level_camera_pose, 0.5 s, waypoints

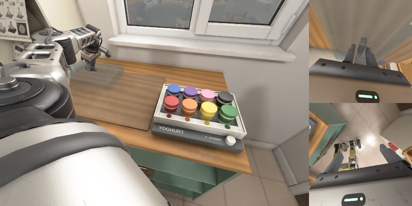R 395 161 -100, 0 100 0, 70 0 -72, 110. L -378 367 659, -41 90 10, -24 0 -97, 31. Base. Head 46 45. Camera 445, 0 71 70, 100 0 0
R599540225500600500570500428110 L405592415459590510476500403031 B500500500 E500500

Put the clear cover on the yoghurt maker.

L405588415459590510476500403007
